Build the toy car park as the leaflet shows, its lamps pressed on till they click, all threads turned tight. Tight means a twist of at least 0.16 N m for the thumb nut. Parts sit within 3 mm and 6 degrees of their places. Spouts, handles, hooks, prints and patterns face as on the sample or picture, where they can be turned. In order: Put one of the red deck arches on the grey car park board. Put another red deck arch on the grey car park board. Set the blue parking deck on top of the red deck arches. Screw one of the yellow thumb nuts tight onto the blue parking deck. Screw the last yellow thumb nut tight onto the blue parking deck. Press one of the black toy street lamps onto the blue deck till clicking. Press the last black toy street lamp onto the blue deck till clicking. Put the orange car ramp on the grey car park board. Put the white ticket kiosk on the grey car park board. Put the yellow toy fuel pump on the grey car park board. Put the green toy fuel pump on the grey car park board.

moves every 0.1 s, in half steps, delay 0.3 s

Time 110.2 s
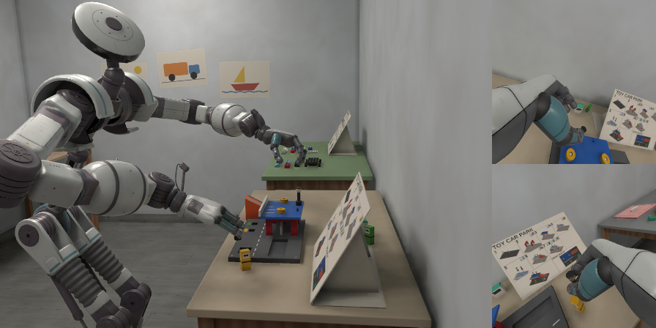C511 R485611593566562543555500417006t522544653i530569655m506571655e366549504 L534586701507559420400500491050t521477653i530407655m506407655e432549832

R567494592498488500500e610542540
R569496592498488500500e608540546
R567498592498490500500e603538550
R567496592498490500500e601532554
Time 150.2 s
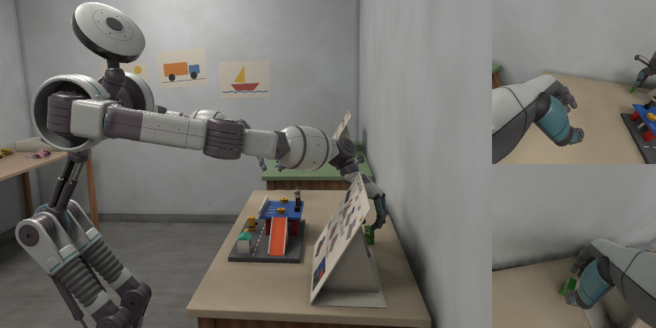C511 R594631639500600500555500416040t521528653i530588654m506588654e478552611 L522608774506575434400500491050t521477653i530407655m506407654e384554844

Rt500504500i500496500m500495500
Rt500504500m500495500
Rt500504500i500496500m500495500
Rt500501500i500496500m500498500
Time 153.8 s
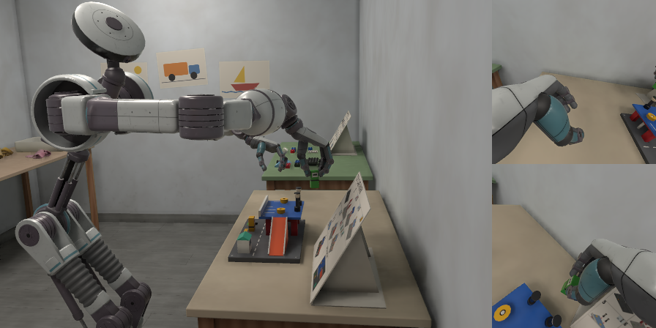C511 R549590670500600500598500521022t522536653i529579654m505578654e465529563 L522608774506574434400500491050t521477653i530407655m506407654e384554844

R442494527502460502500e487500479
R442496525502460502500e487502479
R442496525502458502500t500515496e489500483
R442498525500460502500
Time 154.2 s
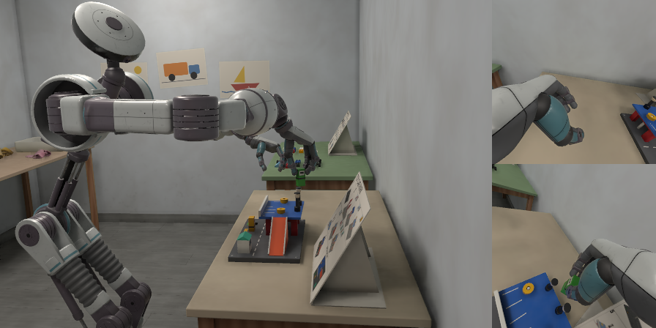C511 R539590674500600500590500544022t522536653i529579654m505578654e462529559 L522608774506575434400500491050t521477653i530407655m506407654e384554844

R442496525500460502500
R442496525500460502500
R442496525502460502500
R442498525502460502500e500504500
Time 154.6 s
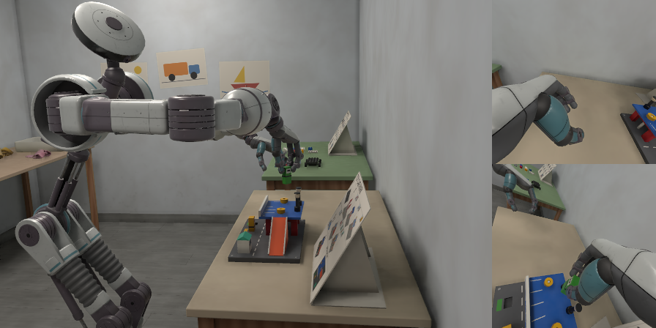C511 R527588679500600500573500568022t522536653i529579654m505578654e460528556 L522608774506575434400500491050t521477653i530407655m506407654e384554844

R442500525502460502500e500504500
R444510527500460500500
R448524525500462500500
R451550523500466502500t499513497i500492498
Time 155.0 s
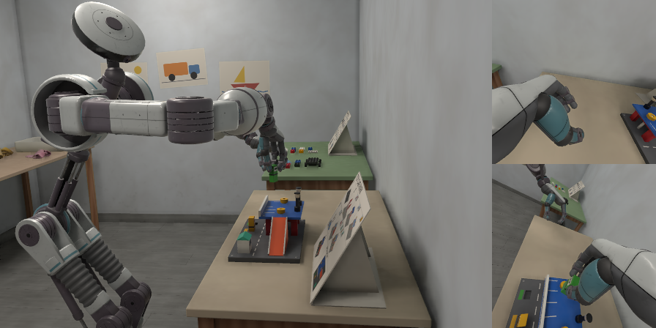C511 R513588685500600500548500588022t522536653i529579654m505578654e460530555 L522608774506575434400500491050t521477653i530407655m506407654e384554844

R457570518500470502500t499511497i500493498m501494498
R467584512500478502500t499510497i500494498e503550512
R477588509500484502500e501546510
R486586507500490502500t500511497i500495499e500546508
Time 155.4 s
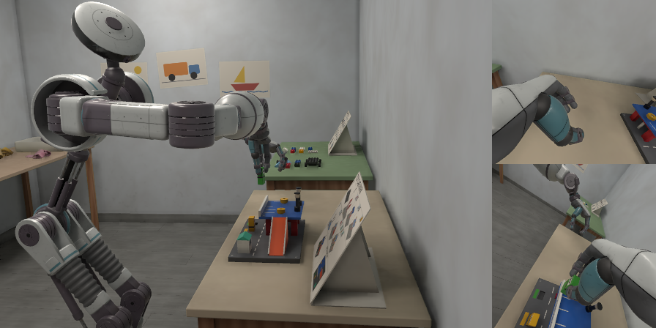C511 R503594690500600500524500597022t521536653i529579654m505578654e461537557 L522608774506575434400500491050t521477653i530407655m506407654e384554844

R492584504500494500500e498546508
R496582502e496544506
R496578500502498500500e494542506
R498564500
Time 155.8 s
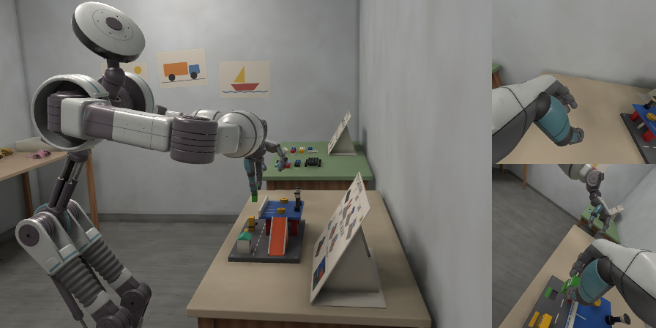C511 R499609691499600500514500599022t521535653i530579654m506578654e461544559 L522608774506575434400500491050t521477653i530407655m506407654e384554844

R500548498500500500500t501512497i500494498
R500524500t501513497i500493498
R500508500t501514497
R500500500
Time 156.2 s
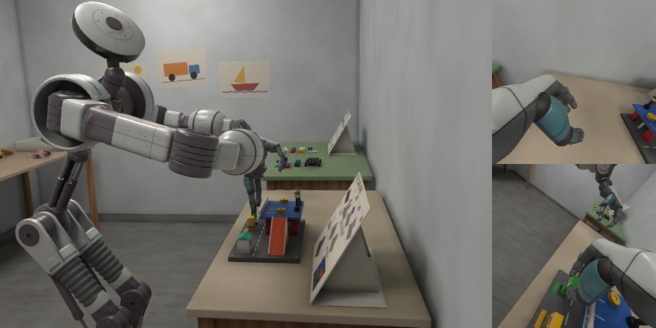C511 R498626692499600501513499599022t521535653i530579654m506578655e460554560 L522608774506575434400500491050t521477653i530407655m506407654e384554844

hold
hold
hold
R500500500502502498500
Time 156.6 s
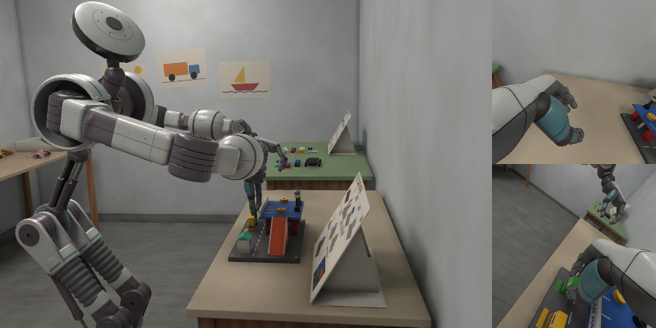C511 R498628691499600500513500599022t521536653i530579654m506578655e460554560 L522608774506575434400500491050t521477653i530407655m506407654e384554844

R500500500502504498500
R498500500502504498500
R500506500
R500516500
R500520500
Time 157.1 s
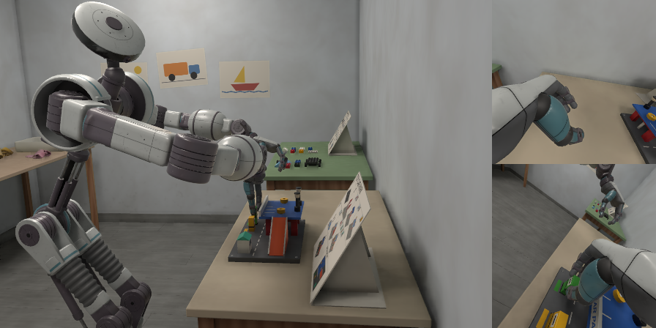C511 R498628692500600501515499599022t521536653i530579654m506578655e459555559 L522608774506575434400500491050t521477653i530407655m506407654e384554844

R500518500
R500510500
hold
Rt502514496m500493497
